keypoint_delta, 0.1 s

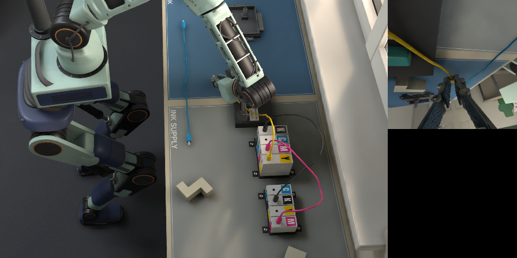R 78 1233 956, -31 69 66, -89 4 -46, 11. Base. Camera 1275, 0 84 54, 100 0 0

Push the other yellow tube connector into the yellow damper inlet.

R500466472509501500530505510
